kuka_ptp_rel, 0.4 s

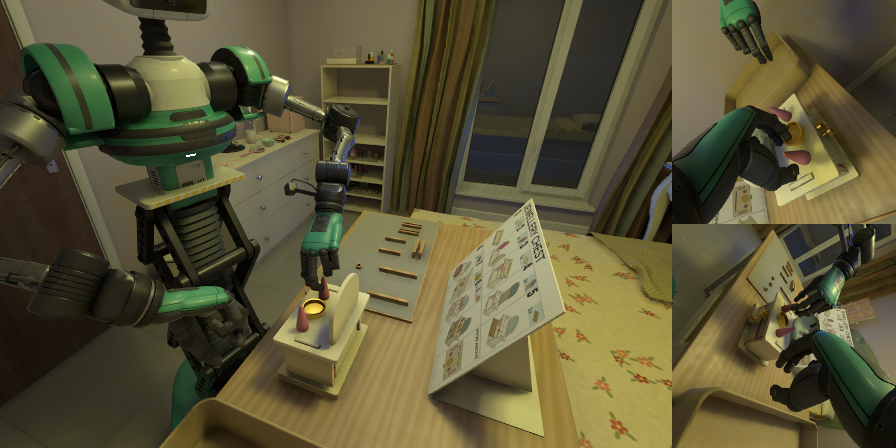R joints 26 52 -27 93 96 -67 -91, 489 -239 182, 39 12 -91, -11 99 9, 24, tips 15 27 125, 23 66 125, 6 66 125, -10 41 66, -21 39 59. L joints 64 36 -82 97 70 -47 -18, 474 4 162, 16 3 -99, -27 96 -1, 34, tips 15 -22 124, 24 -71 126, 6 -71 125, -10 -40 66, -21 -39 59. Torso joints 398. Base. Camera 840 -406 575, -55 69 -46, 78 62 -1

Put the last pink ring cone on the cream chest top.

R: PTP_REL {A1 -0.01, A2 0.02, A3 -0.01, A4 0.10, A5 -0.05, A6 0.03, A7 0.09}
R: GRIP(24.6)
L: PTP_REL {A1 1.18, A2 8.74, A3 2.31, A4 12.49, A5 0.45, A6 -3.63, A7 3.93}
L: GRIP(34.8)
